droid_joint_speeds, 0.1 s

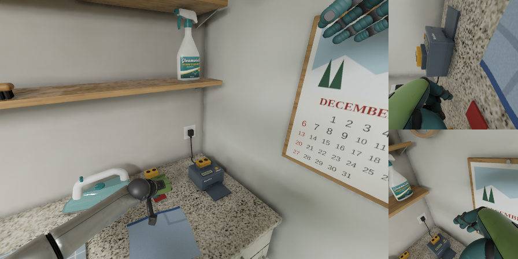R joints 25 132 36 110 118 -76 103, 348 -256 649, 56 48 -67, 67 -74 3, 96, tips 15 -12 123, 21 106 124, 4 106 125, -13 107 122, -28 104 102. L joints 67 13 -75 66 -139 40 155, 739 -16 57, 63 21 -75, -31 95 1, 63, tips 15 8 124, 16 -97 126, 6 -44 75, -10 -40 66, -22 -39 59. Camera 140 -23 607, 89 -22 -40, -24 -97 0

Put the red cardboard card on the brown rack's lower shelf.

[0.00, 0.00, 0.00, 0.00, 0.00, 0.00, 0.00, 0.00, 0.000, 0.000, 0.000, 0.000, 0.000, 0.000, 0.000, 0.000, 0.000, 0.000, 0.000, 0.000, 0.000, 0.000, 0.000, -0.08, -0.10, -0.03, -0.38, 0.16, -0.36, -0.32, 0.34, 0.000, 0.000, 0.000, 0.000, 0.000, 0.000, 0.000, 0.000, 0.000, 0.000, 0.000, 0.000, 0.000, 0.000, 0.000]
